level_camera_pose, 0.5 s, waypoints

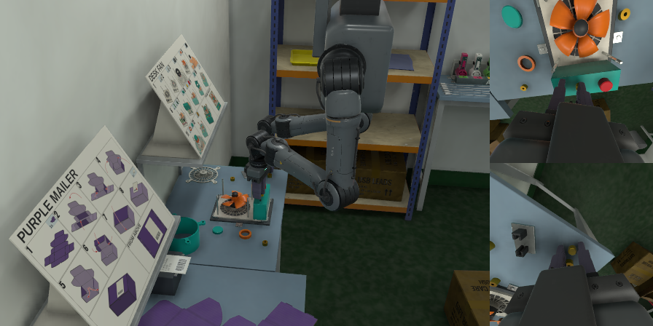R 89 1120 1827, 0 100 0, 80 0 59, 27. L 47 1029 1521, 1 100 2, 45 -2 89, 25. Base. Camera 1134, 0 51 86, 100 0 0
R522780707500600500580500559027 L512757630501600502545498589025 B500500500

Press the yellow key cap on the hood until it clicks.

L512758630500600500544500590025
